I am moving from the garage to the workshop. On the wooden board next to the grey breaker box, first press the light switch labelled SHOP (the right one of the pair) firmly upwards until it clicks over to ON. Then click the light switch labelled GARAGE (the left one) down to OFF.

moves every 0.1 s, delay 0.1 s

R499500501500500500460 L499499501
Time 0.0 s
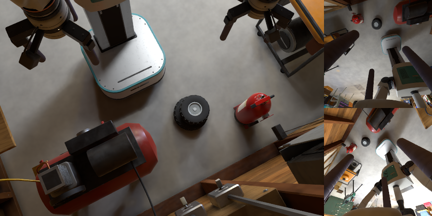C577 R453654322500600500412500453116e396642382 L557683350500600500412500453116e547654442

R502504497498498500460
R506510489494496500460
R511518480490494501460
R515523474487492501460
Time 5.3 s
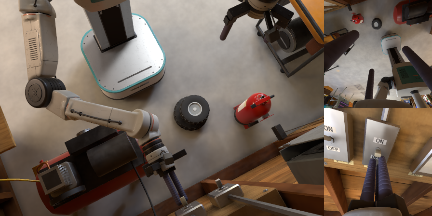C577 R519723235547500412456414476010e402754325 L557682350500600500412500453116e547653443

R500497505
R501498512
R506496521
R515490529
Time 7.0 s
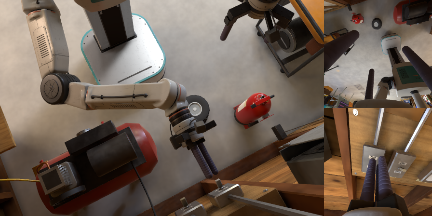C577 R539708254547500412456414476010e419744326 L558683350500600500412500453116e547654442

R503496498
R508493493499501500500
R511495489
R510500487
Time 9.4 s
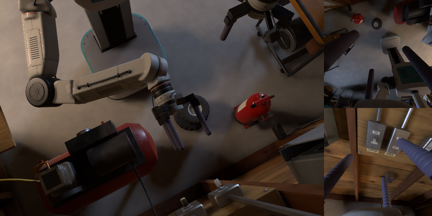C577 R525720276546510412460414469116e405750324 L557683350500600500412500453116e547654442

hold
hold
hold
hold
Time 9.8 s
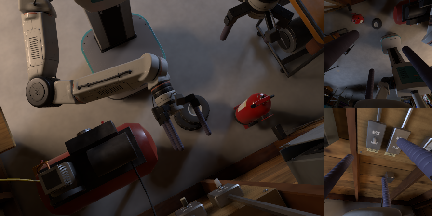C577 R525720276546510412460414469116e405750324 L557683350500600500412500453116e547654442

hold
hold
hold
hold
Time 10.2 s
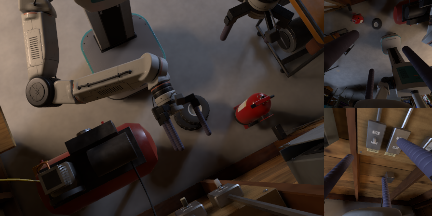C577 R525720276546510412460414469116e405750324 L557683350500600500412500453116e547654442

done
